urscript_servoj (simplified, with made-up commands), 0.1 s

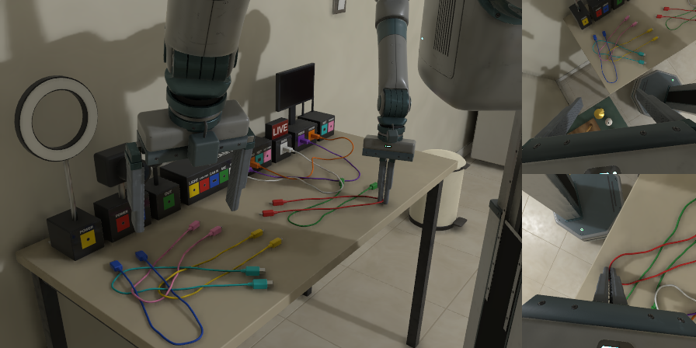R joints -22 82 -67 125 -1 -37 17, 77 -434 777, 3 10 -99, 94 -33 0, 3. L joints -62 136 38 128 79 -34 19, 506 187 1072, 15 -31 -94, -89 -45 0, 128. Torso joints 875. Base. Camera 397 848 1425, 1 -91 -41, -100 -1 0
right: servoj([-0.3771, 1.4392, -1.1682, 2.1877, -0.0144, -0.6399, 0.2967])
right: rq_move(248)
left: servoj([-1.0821, 2.3815, 0.6647, 2.2381, 1.3778, -0.5893, 0.3315])
left: rq_move(0)
set_torso([0.875])
set_base([0.000, 0.000, 0.0000])

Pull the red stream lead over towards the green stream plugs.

right: servoj([-0.3859, 1.4359, -1.1699, 2.1742, -0.0312, -0.6283, 0.3074])
right: rq_move(216)
left: servoj([-1.0824, 2.3817, 0.6648, 2.2383, 1.3763, -0.5897, 0.3329])
set_base([0.000, 0.000, 0.0002])
